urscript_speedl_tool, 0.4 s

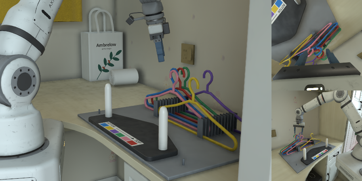R 92 173 1309, 19 98 11, 9 -13 99, 64. Base. Camera 413, 0 22 97, 100 0 0

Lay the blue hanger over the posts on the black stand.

speedl(in_tool([-0.072, 0.012, 0.044, -0.01, -0.06, -1.33]), a=5)
rq_move(107)
set_base([0.000, 0.000, 0.000])
